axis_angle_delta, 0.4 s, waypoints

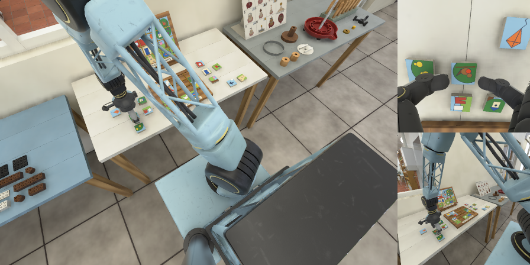R 616 185 30, 4 1 -100, 100 0 4, 47, tips 0 -36 158, 30 123 158, 0 34 160, -30 124 157. Camera -7 168 804, 38 -25 -89, -55 -83 0

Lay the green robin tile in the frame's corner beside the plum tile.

position: 0.1 0.0 -1.9; rotation: 0.29 -0.93 -0.23 0.1; gripper: 3.8; thumb: 0.0 0.4 0.0; index: 0.0 0.1 -0.2; middle: 0.0 -0.5 0.0; ring: 0.0 0.0 0.0
